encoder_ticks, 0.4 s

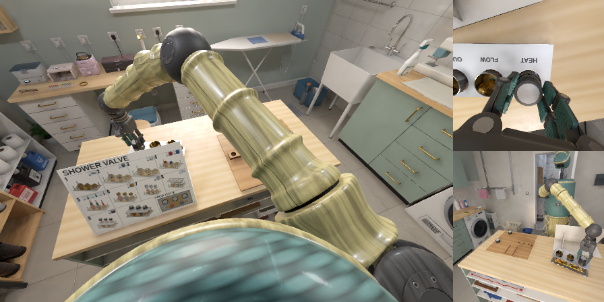R joints 109 -17 38 61 -38 -57 80, 818 260 981, 0 -2 -100, 47 88 -1, 47. Torso joints 772. Base. Head -16 50. Camera 121 -22 1616, 62 -17 -77, -27 -96 0
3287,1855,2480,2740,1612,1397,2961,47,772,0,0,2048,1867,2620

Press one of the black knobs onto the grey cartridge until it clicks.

3281,1854,2477,2739,1613,1401,2959,38,770,0,0,2048,1868,2620
